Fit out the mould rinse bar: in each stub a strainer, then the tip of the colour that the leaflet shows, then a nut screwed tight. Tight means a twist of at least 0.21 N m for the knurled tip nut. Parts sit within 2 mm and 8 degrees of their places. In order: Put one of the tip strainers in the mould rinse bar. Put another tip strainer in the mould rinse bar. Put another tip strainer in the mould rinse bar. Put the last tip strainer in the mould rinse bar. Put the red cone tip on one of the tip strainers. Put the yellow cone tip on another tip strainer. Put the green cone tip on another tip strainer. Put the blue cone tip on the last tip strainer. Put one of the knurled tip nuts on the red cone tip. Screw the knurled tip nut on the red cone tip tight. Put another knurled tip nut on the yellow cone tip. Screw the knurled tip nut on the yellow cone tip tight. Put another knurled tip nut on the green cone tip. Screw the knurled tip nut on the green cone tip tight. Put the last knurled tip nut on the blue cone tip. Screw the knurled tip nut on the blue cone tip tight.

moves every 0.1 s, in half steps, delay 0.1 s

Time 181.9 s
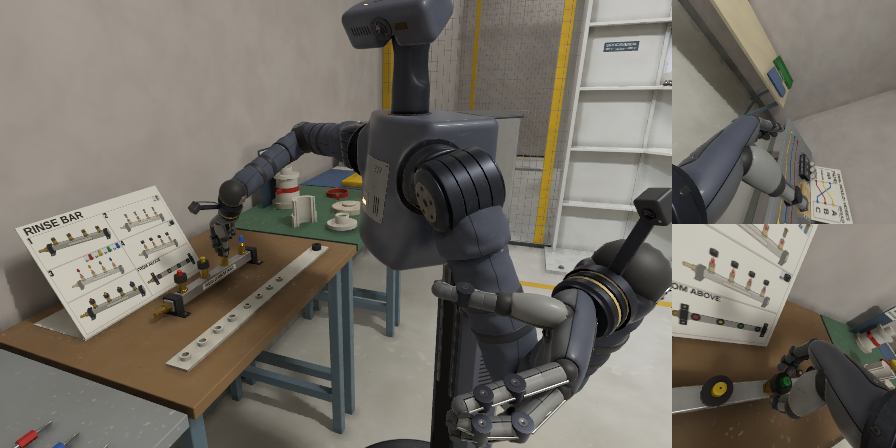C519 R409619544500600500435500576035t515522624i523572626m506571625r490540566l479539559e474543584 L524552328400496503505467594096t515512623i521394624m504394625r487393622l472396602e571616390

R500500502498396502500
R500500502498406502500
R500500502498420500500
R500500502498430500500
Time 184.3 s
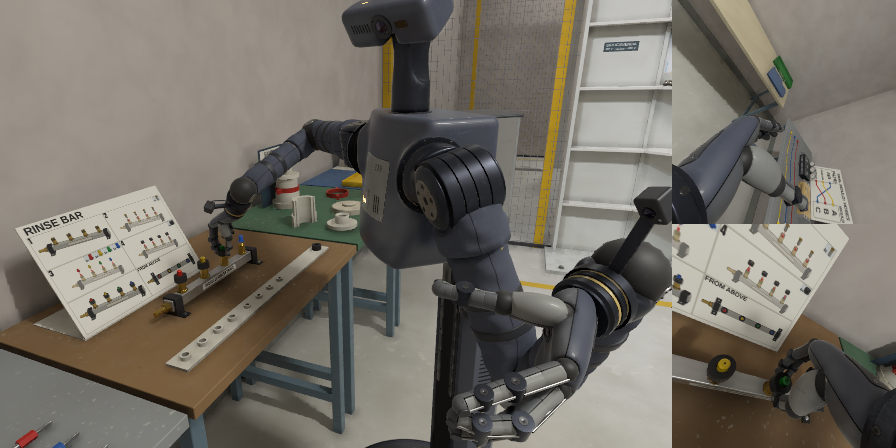C519 R409619545498600499428500569023t514524624i524562625m506563625r490540562l479540556e477542585 L524552328400496503504467594096t515512623i521394624m504394625r487393622l472396602e570616391

R500498498500612498500r500500497l500500498
R500498498500612498500
R500498498500612498500r500501497l500501498
R501498496498614500500e451510454
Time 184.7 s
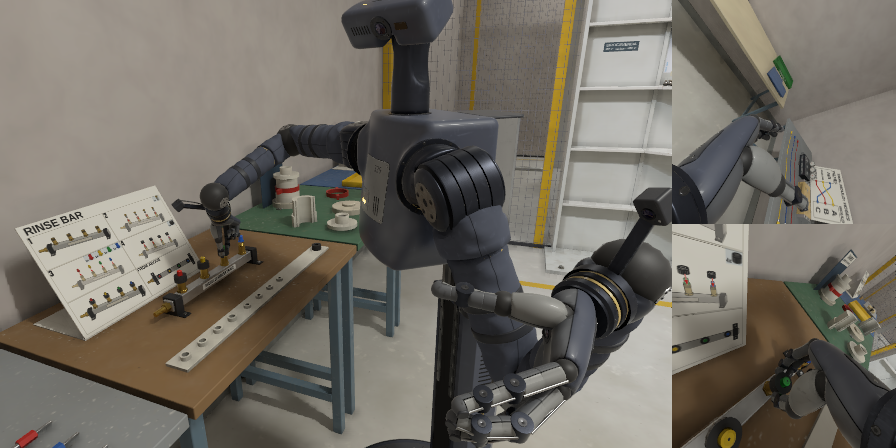C519 R409619545498600501501499600023t513524624i524562625m506564625r490540559l479540553e461544574 L524552328400496503504467594096t515512623i521394624m504394625r487393622l472396602e571616390

R501498496498614500500
R499498496498612500500t504520495i497487496r499501499l500501499
R499498496498612500500
R499498496498612500500
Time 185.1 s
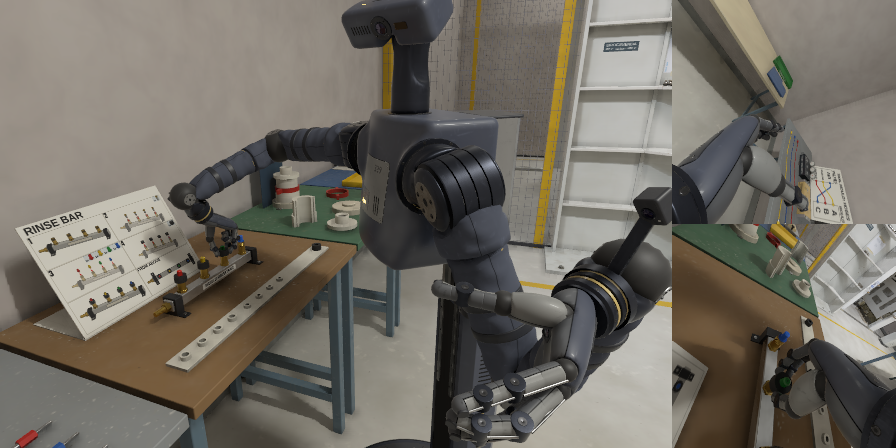C519 R410619545499600502574499568023t514525624i524562626m506564625r490541557l478541552e453547567 L524552328400496503504467594096t515512623i521394624m504394625r487393622l472396602e571616391

R497500495498612502500t504519495r500501499l500500499
R497500497498612502500
R497500497498612502500
R497500497500614502500
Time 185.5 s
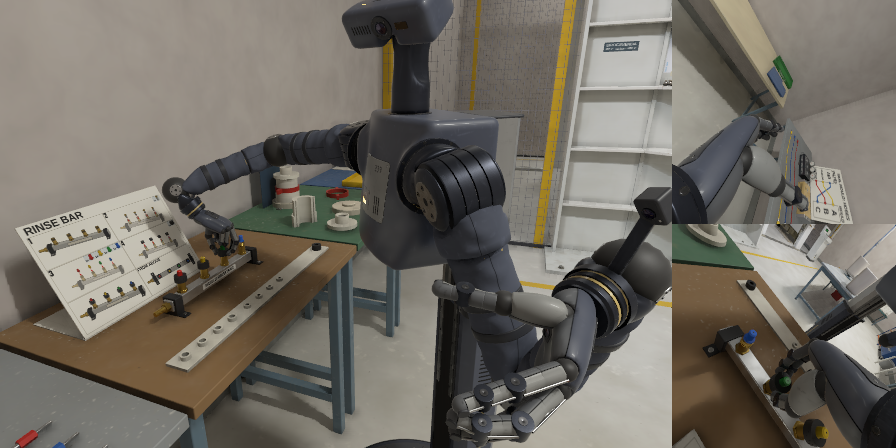C519 R410619544501600502600499492023t515525624i524563626m506564625r490542556l478542551e454550567 L525552328400496503505467594096t515512623i521394624m504394625r487393622l472396602e571616391

R496500499500614502500e547490546
R496500499498612502500
R496500499497612503500
R496500501499612504500
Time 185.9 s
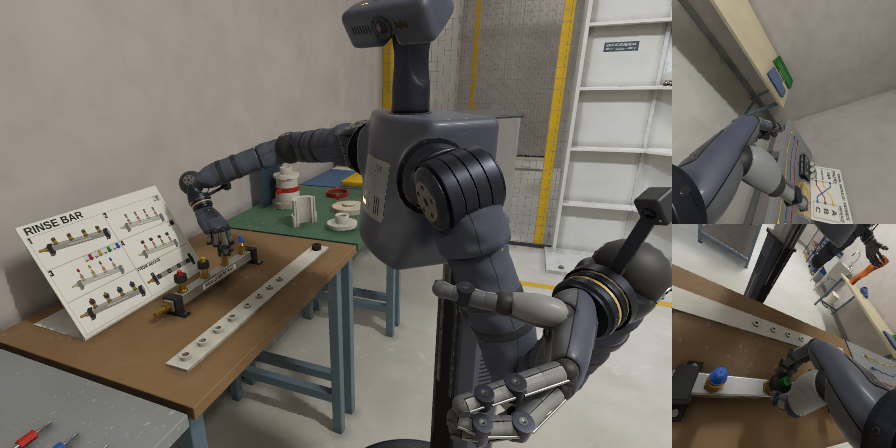C519 R410619544502600501562500422023t516525624i524563626m506564625r490542556l478542551e463549576 L525552328400496503505467594096t515512623i521394624m504394625r487393622l472396602e570616391

R496500501500612502500t500519495m500492497r500501500
R496500501500610502500
R498498502500576502500
R498498502499532504500
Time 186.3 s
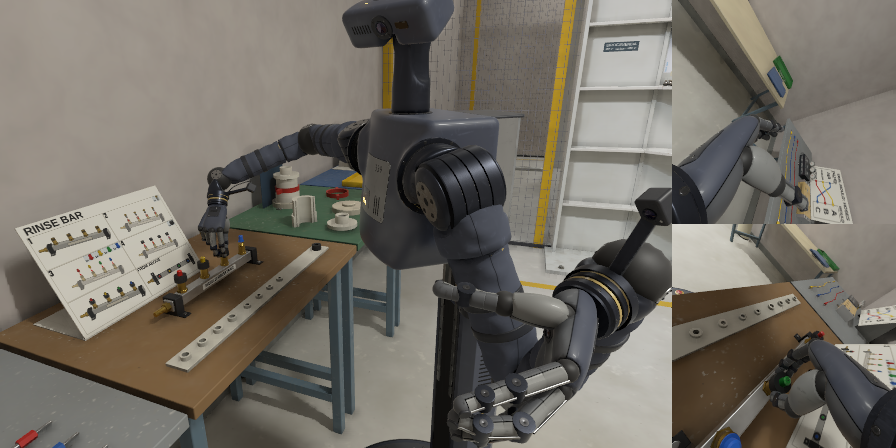C519 R409619544502600500486500401024t515524624i524563626m506563625r490543556l478542551e479544586 L525552328400496503505467594096t515512623i521394624m504394625r487393622l472396602e570616391

R498500502500508502500t502518495m500493497
Rt502519495
Ri498486495m500492497
Rt501517496i498488496m500493498
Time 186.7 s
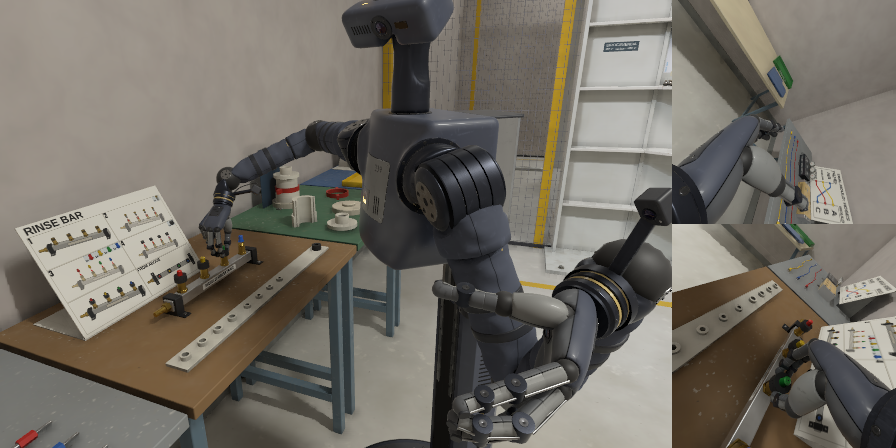C519 R409619544501600499471500404024t515524624i524563626m506563625r490543556l478542551e483543588 L525552328400496503504467594096t515512623i521394624m504394625r487393622l472396602e570616391

R498500502500496502500t501507499i499495499m500497499
R498500502500492500500t500499500i500501500m500501500
R498500502500480500500t500498500i500502500m500502500
R498500502500464500500t499497500i499503500m500503500
R500500500502438500500t499496500i499503500m500504500
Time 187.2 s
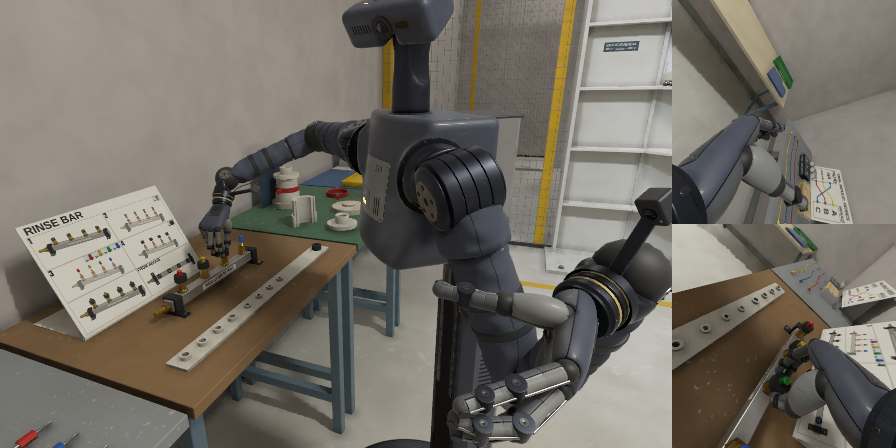C519 R409619544501600499478499402027t515522624i524565626m506565625r490543556l478542551e481543587 L525552328400496503504467594096t515512623i521394624m504394625r487393622l472396602e570616391

R500500498502412500500t500498500i499507499m500505500r500498503l500499503
R500500498500398500500t500501500i500506499r500497504e422522454
R500500500500394498500i500503500r500498506l501498506
R500498500500392498500m500501500r500500504l501499503
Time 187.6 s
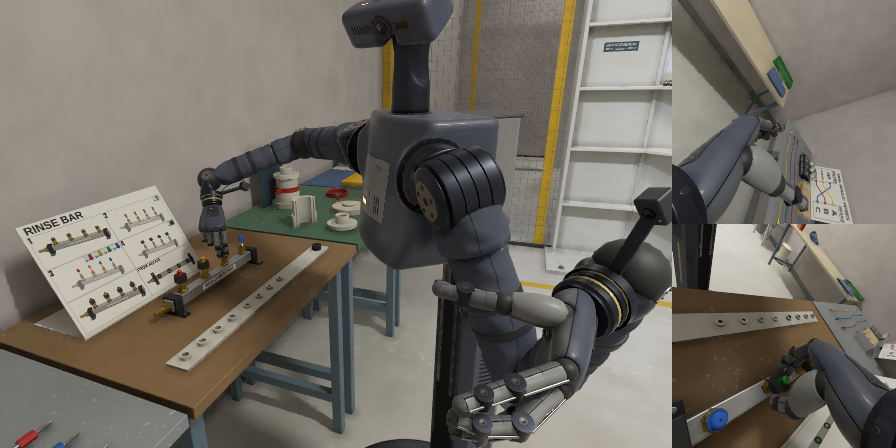C519 R409619544501600500534500406036t514520624i523572625m506570625r490541559l478541553e469548581 L525552328400496503504467594096t515512623i521394624m504394625r487393622l472396602e571616391

R502500498500392498500t500501500r500500503l500500503
R502500500502394500500r500500502l500500502
R500500500502394500500r500500502
R500500500502394498500r500500502l501500501e470494469
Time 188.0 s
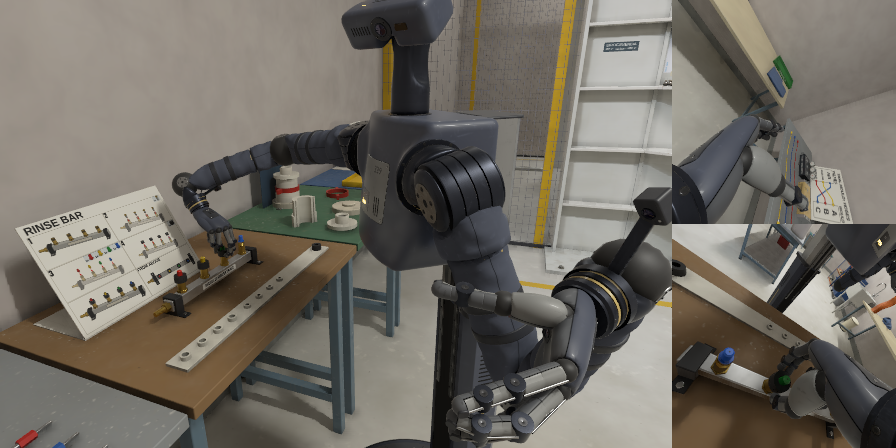C519 R409619544500600500590500457035t515522625i523572626m506571625r490540563l478540557e457550570 L524552328400496503504467594096t515512623i521394624m504394625r487393622l472396602e571616390

R500500500502394498500r500500502l501500501
R502500500502394498500
R502500500500394500500l500499501
R500500500500394500500
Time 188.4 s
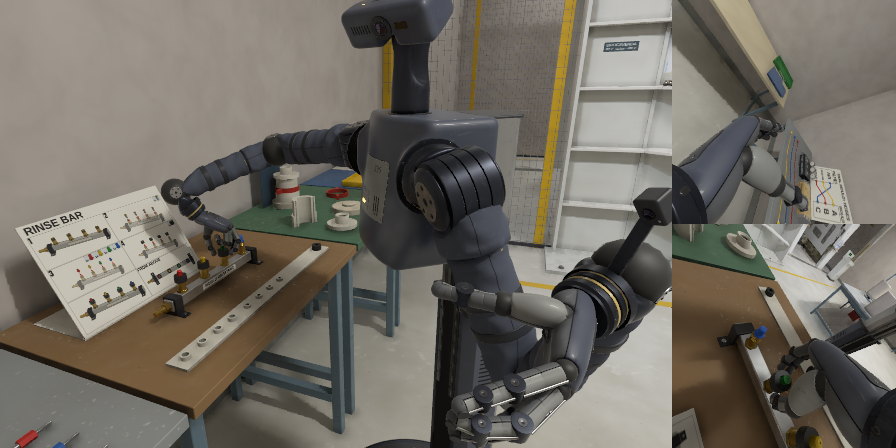C519 R409619544500600501594500533035t515522625i523572626m506571625r490540566l479540559e452549566 L524552328400496503504467594096t515512623i521394624m504394625r487393622l472396602e571616391

R500500502502396500500e511482515
R500500502502396500500
R500498500500396500500
R500500500500396498500
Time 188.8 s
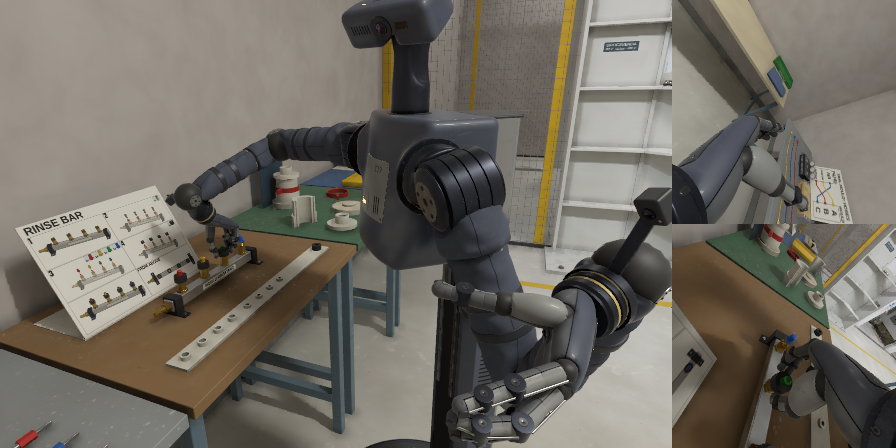C519 R409619545499600501544500590035t515522625i523572626m506571625r490540566l479539559e455546569 L524552328400496503504467594096t515512623i521394624m504394625r487393622l472396602e571616391

R500500500500394500500
R500500500500394500500
R500500500500396500500
R500500500500396500500
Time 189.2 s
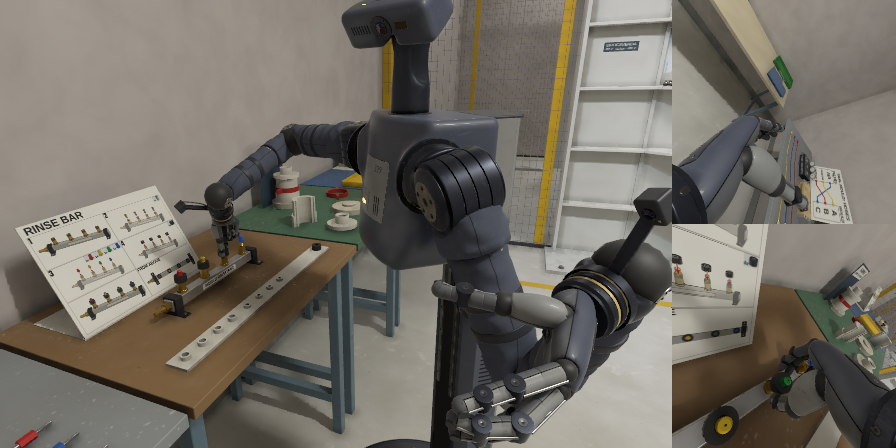C519 R409619544499600500468500595035t515522625i523572626m506571625r490540566l479539559e466543578 L524552328400496503505467594096t515512623i521394624m504394625r487393622l472396602e571616391

R500500500500396500500
R500500502498396500500
R500500502498396500500
R500500502498406502500
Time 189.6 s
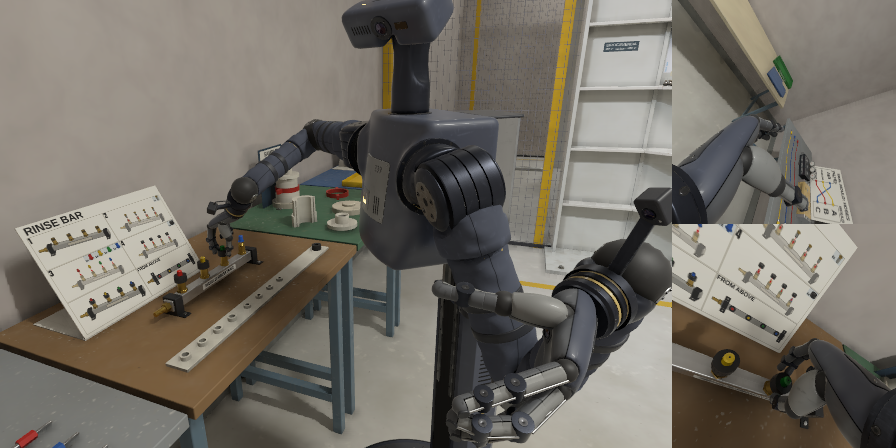C519 R409619544500600500411500546035t515522625i523572626m506571625r490540566l479539559e483542588 L525552328400496503505467594096t515512623i521394624m504394625r487393622l472396602e571616391

R500500502498420502500
R498500502498430500500
R498498502498454502500
R498498502498482502500
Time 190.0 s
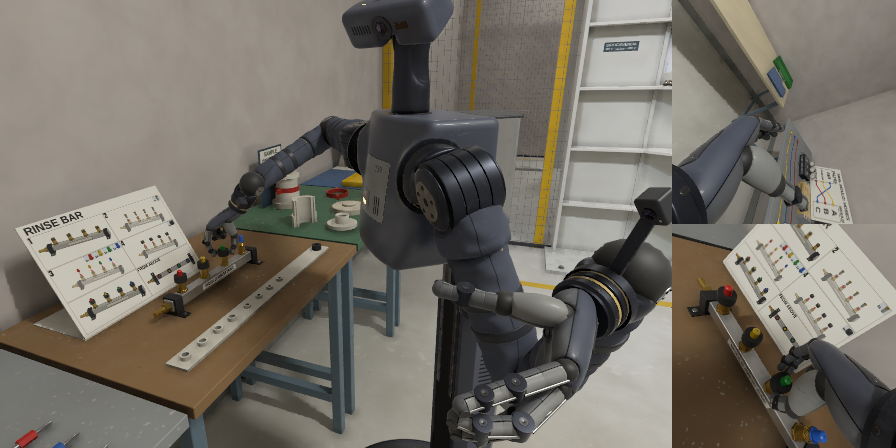C519 R409620544501600500401501485035t515522625i523572626m506571625r490540566l479539559e493540591 L525552328400496503505467594096t515512623i521394624m504394625r487393622l472396602e571616391

R500500502
hold
Rt500503500i500496500m500497500
R500500500500502500500t500506500i500493500m500495500
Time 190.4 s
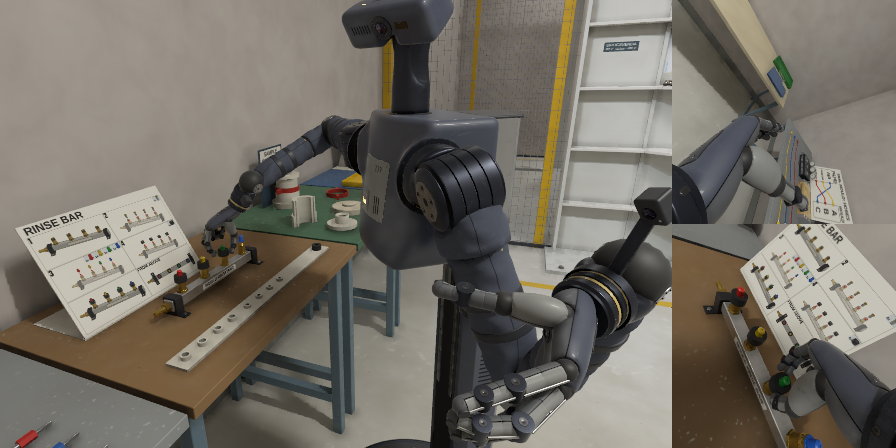C519 R409619544500600499403500477035t515522625i523572626m506571625r490540566l479539559e494540592 L525552328400496503504467594096t515512623i521394624m504394625r487393622l472396602e571616391

R500500500500506500500t500501500i500493500m500495500
R500500500500508500500i500493500m500495500
R498500500500508500500i500498500m500495500
R500500500500508500500i500499499m500495500
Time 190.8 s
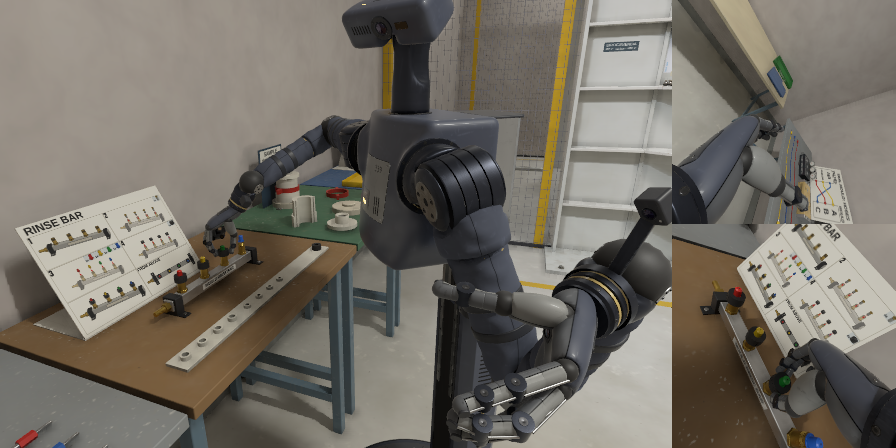C519 R409619544500600499402500481028t514522625i523565626m506566626r490540566l479539559e494540592 L525552328400496503504467594096t515512623i521394624m504394625r487393622l472396602e571616391

R500500500500510500500t501506499i500495498m500498499
R502502500500524500500t502521495i499488496m500492496r500500498l500501499
R502502500500544500500t504530491i498483495m499488494r500500497l501500497
R502500500500570500500t504529491m499487494r500500497l501501497
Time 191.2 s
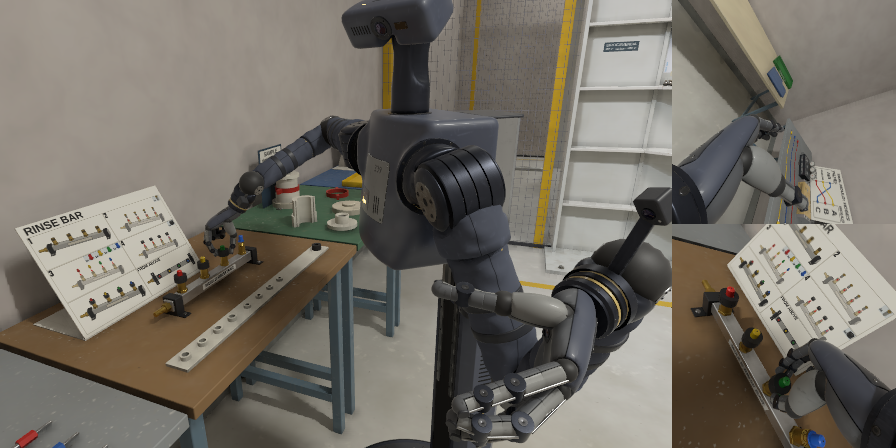C519 R409619544500600499400500491025t514523624i524563625m506563625r490540565l478539559e493540591 L525552328400496503504467594096t515512623i521394624m504394625r487393622l472396602e571616391

R500500500500590500500t505532489i496482494m499485493r500500497
R500500500500602500500t506535486i496480492m500483492r500500497l501500498
R500500500502608500500t506537485i496479492r500500497l500500498e406508462
R500500498502610498500r500500497l500500498
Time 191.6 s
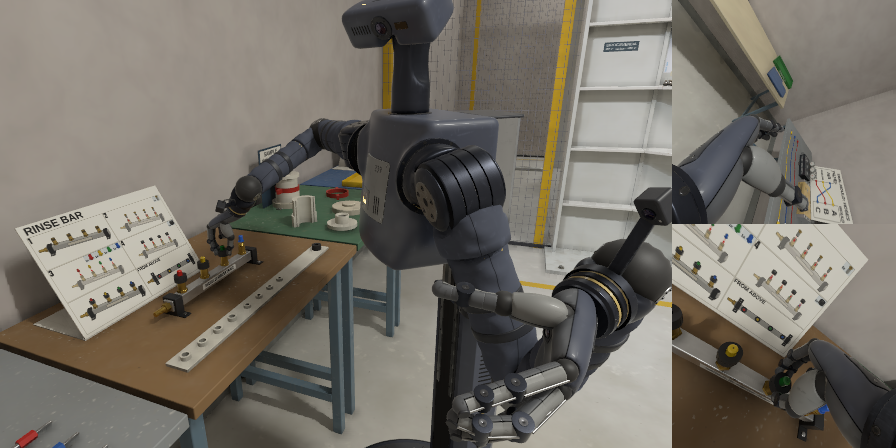C519 R409619545499600499413500549023t514525624i524562626m506563625r490540562l479540556e483542588 L525552328400496503504467594096t515512623i521394624m504394625r487393622l472396602e571616391

R498500498500610498500r500501497l500500498
R500500498500610498500m498482491l500501498e414504444
R500500498500608498500
R498500498500608498500t508537484r499501498l500501498
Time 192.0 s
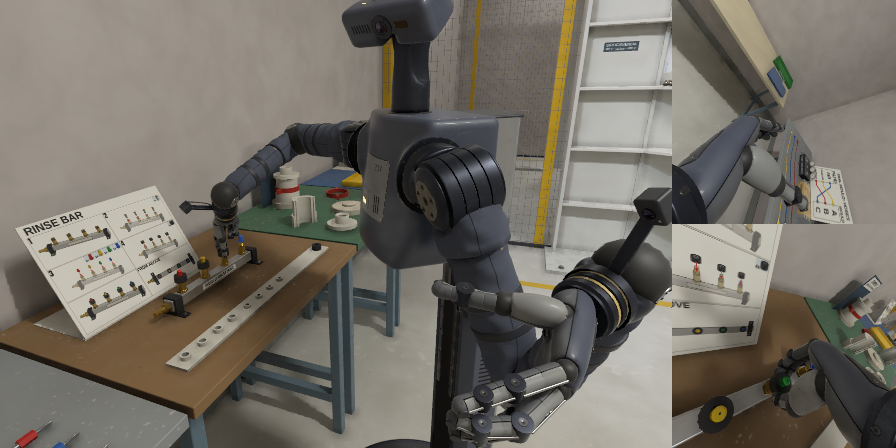C519 R409620545498600500475500597022t513525624i525562626m507563625r490541558l479540553e465543578 L525552328400496503504467594096t515512623i521394624m504394625r487393622l472396602e570616391

R499500496500610500500
R499500496500610500500
R498500498498610500500i496479491r500502499l500501499
R497500497498610500500
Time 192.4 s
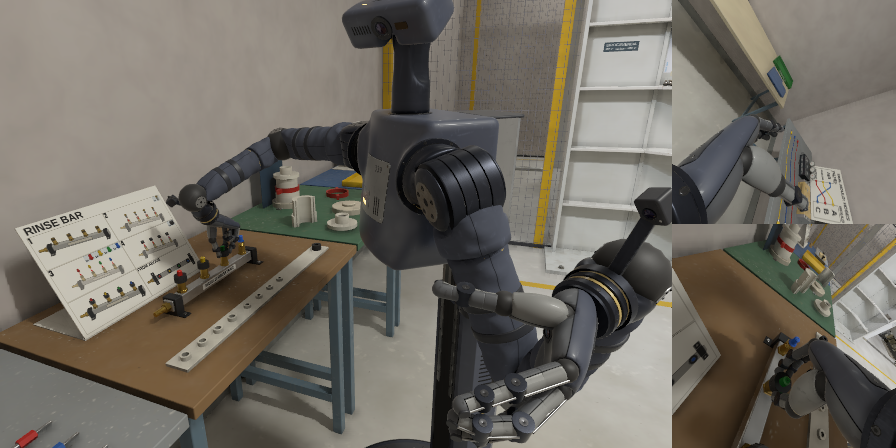C519 R410620545499600502552499586022t514526624i525562626m506563625r490542556l478541551e455546569 L525552328400496503504467594096t515512623i521394624m504394625r487393622l472396602e571616391

R497500497498610500500
R497500497498608502500
R497500497498608502500
R496500499498610502500e518500519
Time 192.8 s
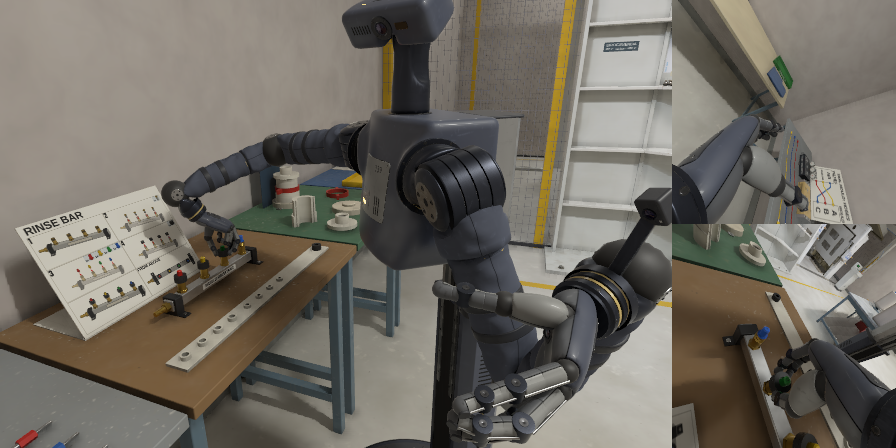C519 R410620544500600502597499523022t514526624i526562626m506563625r490543556l478542550e452550566 L525552328400496503504467594096t515512623i521394624m504394625r487393622l472396602e571616391

R496500499498610502500
R498500500498610502500
R500500502497610503500
R500500502499610504500
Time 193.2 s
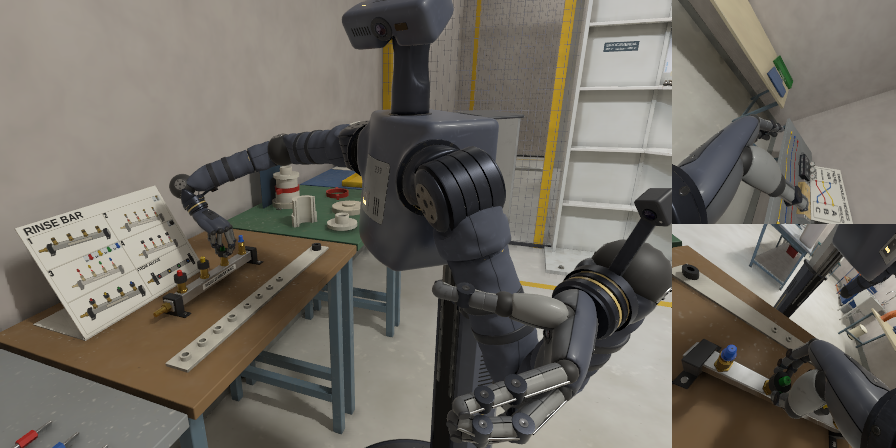C519 R410620544502600502585499447022t515525624i526562626m506563625r490543556l478542550e457550571 L525552327400496503504466594096t515512623i521394624m504394625r487393622l472396602e571616390

R500500500500610502500t508537485i494479491
R500498500498604502500
R500498500497596503500
R498500500497584503500t513537484
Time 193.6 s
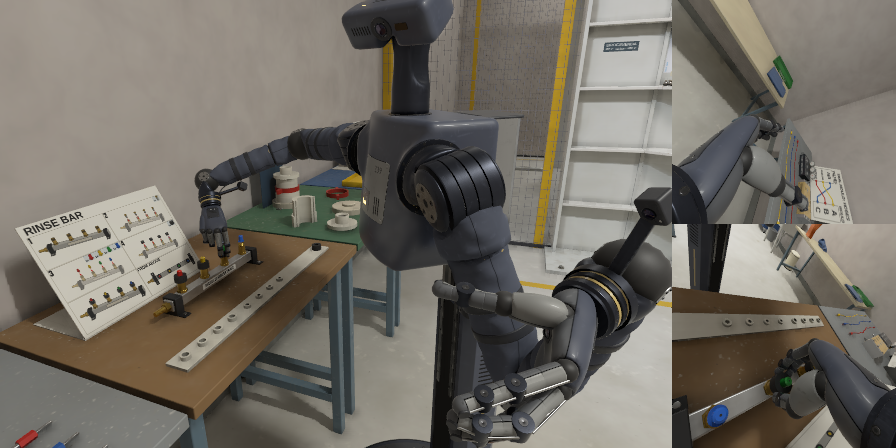C519 R410620544502600501524500403022t511525624i524561625m506563625r490543556l478542550e472547582 L525552328400496503504467594096t515512623i521394624m504394625r487393622l472396602e571616390

R498498500500572502500
R498498500500548502500t518538485i496481492
R496498499500522502500t519538484
R494498501500508502500
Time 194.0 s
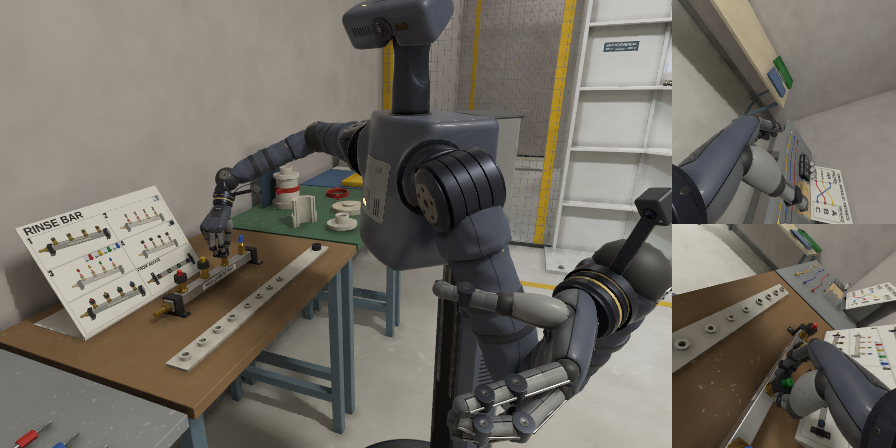C519 R411620543502600500475500403022t511525624i523559625m507565625r490543556l478542550e483543588 L525552328400496503505467594096t515512623i521394624m504394625r487393622l472396602e571616390

Ri499483493m498479490
Rt514536487i499485494m499481491
R493496503500500502500t507517496i499493498m500491497
R496494501500496502500t499499500i498500500m502500500
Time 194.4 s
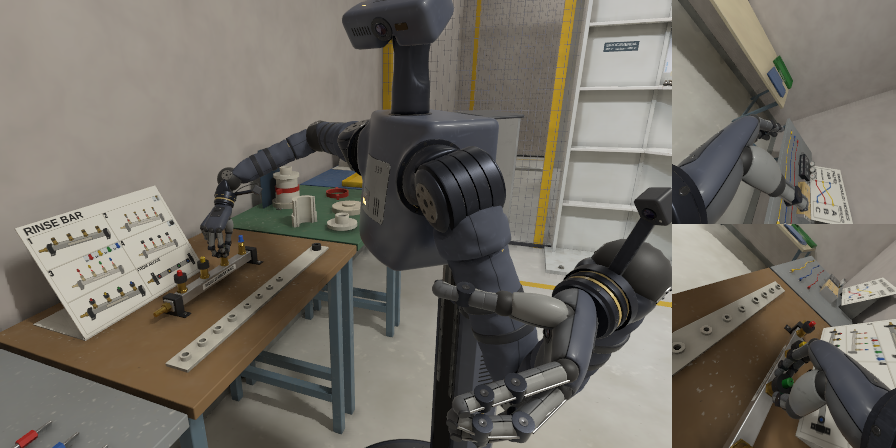C519 R410620544501600500473500404022t512525624i525559625m505564625r490543556l478542550e483543588 L525552328400496503504467594096t515512623i521394624m504394625r487393622l472396602e571616390

R498486502500484502500t498498500i499501500m500502500
R498476502500470502500t499497499i498502499m500503499
R500462502500448500500t499497499i498503499m500503499
R503452503500428500500t501493500i499511500m500508500r500499502l500499501
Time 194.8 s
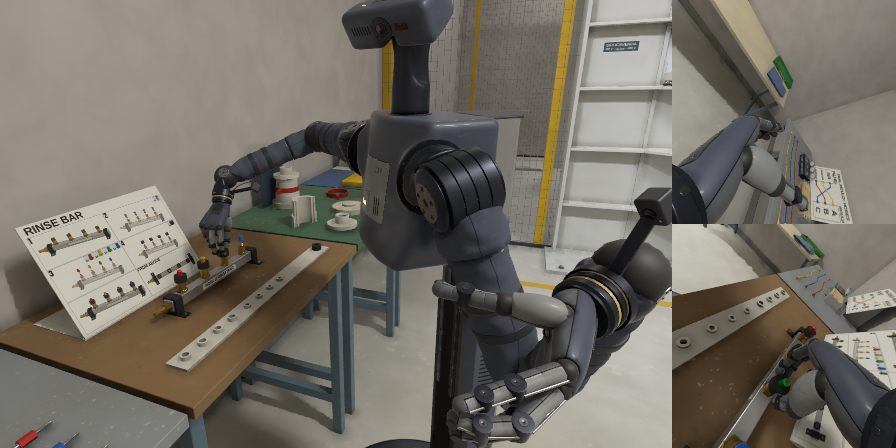C519 R410617544501600499485499401028t511522624i523563626m506567625r490543556l478542550e482543587 L525552328400496503504467594096t515512623i521394624m504394625r487393622l472396602e571616390

R518458512500412500500t503489500i500519500m500514500r500498506l501498505e454504477
R537474527500402500500i501515500r500499504l500498504e463498481
R556492544500398498500t502496500r500497504l501499505
R572504553500398498500i501502500r500498504l501499504
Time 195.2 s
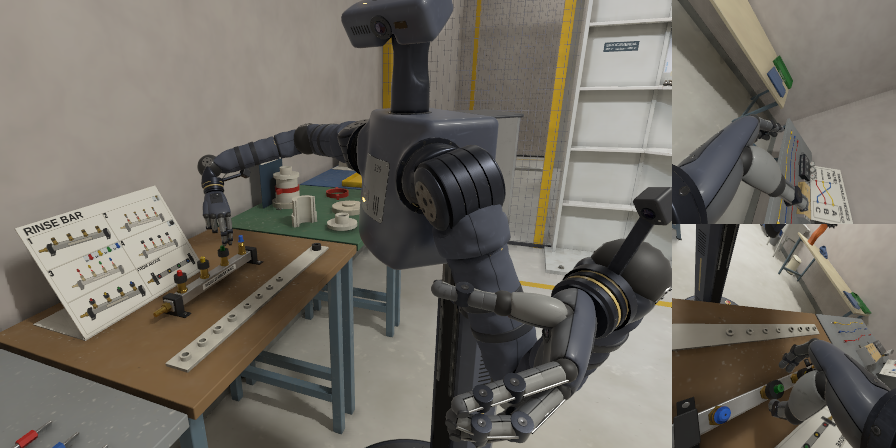C519 R414609547500600500544500410053t514512624i522580625m506580625r490542560l478540554e474544584 L524552328400496503504467594096t515512623i521394624m504394625r487393622l472396602e570616391

R581512559500398498500l501499504
R582516562500396498500r500500502l500500502
R582516562500396498500r500500502l500500501
R582516562500396498500l500500501
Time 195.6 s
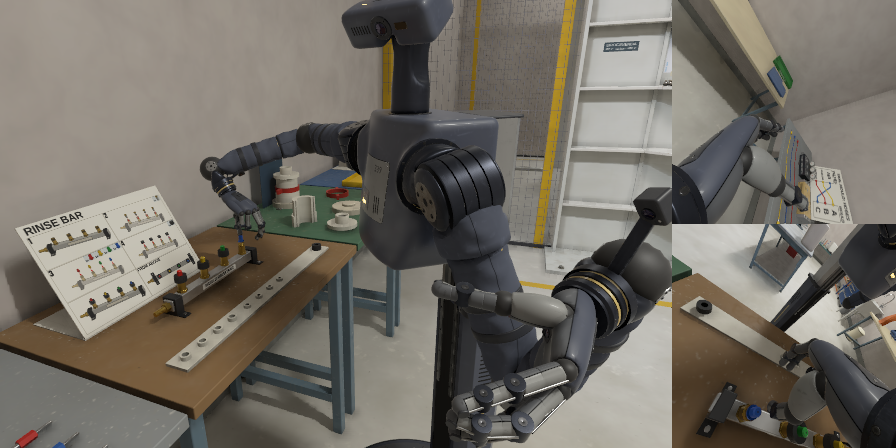C519 R430611559500600500593500463056t514511624i523582625m506582625r490540564l479539559e477544585 L524552328400496503504467594096t515512623i521394624m504394625r487393622l472396602e571616391

R584516562502398498500
R584516562500398498500r500501501
R583518560500396498500
R583518560500396498500e598462520
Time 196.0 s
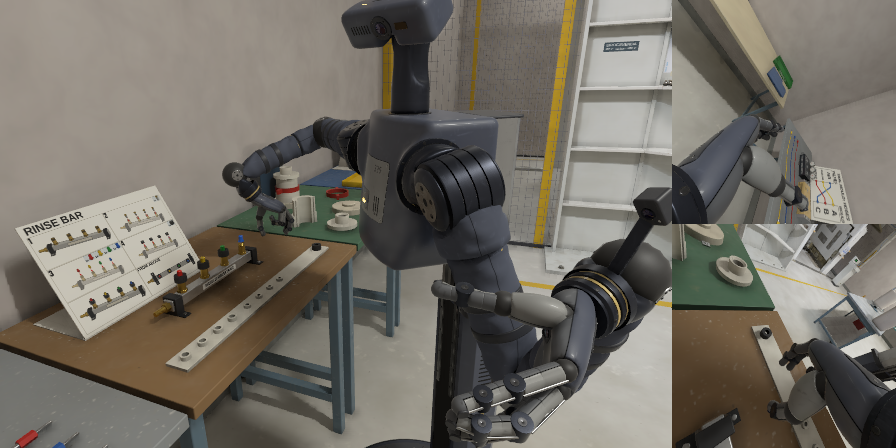C519 R447615572499600500593501536056t514511624i523582625m506582625r490540566l479539560e490540590 L524552328400496503504467594096t515512623i521394624m504394625r487393622l472396602e571616391

R581520559500398498500e613454516
R579526559500400500500
R574534554500410500500
R567542548502424500500
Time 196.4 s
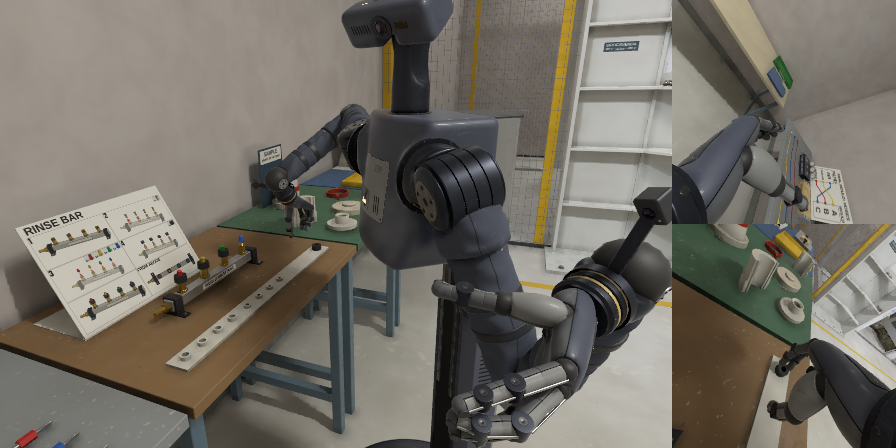C519 R464619585500600500543500590056t514511624i523582625m506582625r490540566l479539560e513530593 L524552328400496503504467594096t515512623i521394624m504394625r487393622l472396602e570616391

R550540534500446500500
R532534522500466500500e524484493
R518522512500484500500e509494498
R509510506e502502498
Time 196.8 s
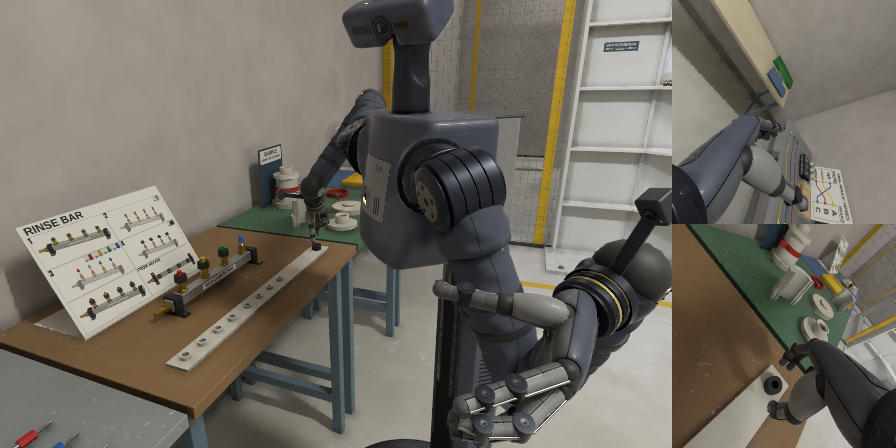C519 R474628592500600500501500600056t514511624i523582625m506582625r490540566l479539560e523521591 L525552328400496503504466594096t515512623i521394624m504394625r487393622l472396602e571616391

R503502503500500500500
hold
hold
hold
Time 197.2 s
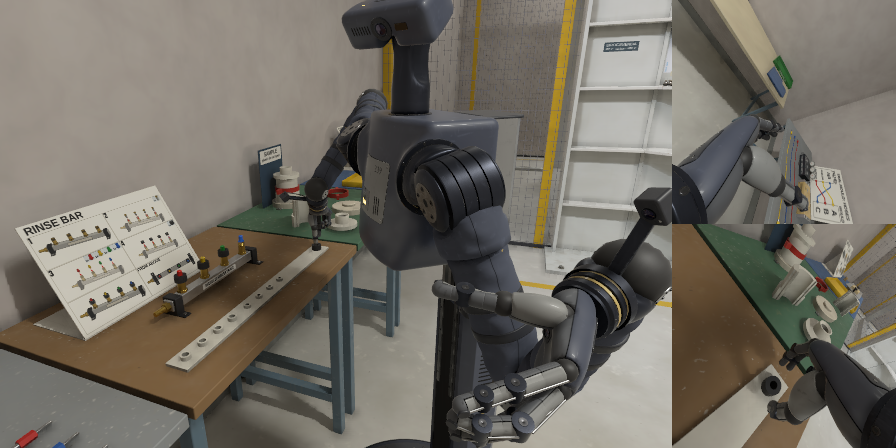C519 R476629593500600500499500600056t514511624i523582625m506582625r490540566l479539560e524521591 L525552328400496503504467594096t515512623i521394624m504394625r487393622l472396602e571616390

R500512500t501506500i500495500m500495500
R500524500
R500530502i500495500m500495500
R500528502t500504500i500495500m500495500
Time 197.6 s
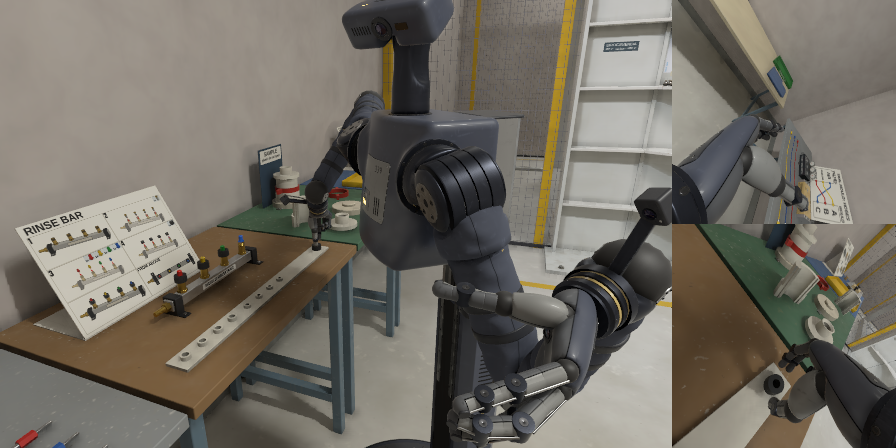C519 R476632593500600500499500600046t515516624i523577625m506578625r490540566l479539560e522522592 L525552328400496503504467594096t515512623i521394624m504394625r487393622l472396602e571616390

R500520500i500495500m500496500
R500512500t500503500i500496500m500496500
Rt500503500i500496500m500496500
Rt500503500i500496500m500496500
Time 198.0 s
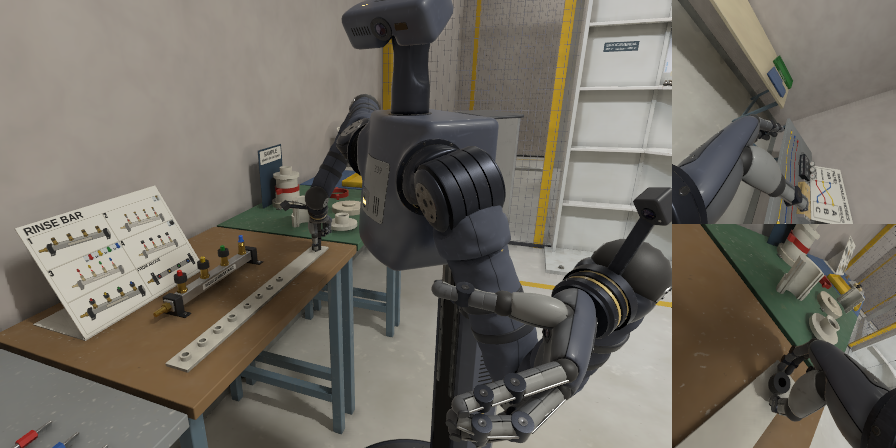C519 R476636593500600500499500600037t515520624i523572625m506573625r490540566l479539560e518524592 L525552328400496503504467594096t515512623i521394624m504394625r487393622l472396602e571616390

Rt500503500i500496500m500496500
Rt500503500i500496500m500496500
Rt500503500i500496500m500496500
Rt500503500i500496500m500496500
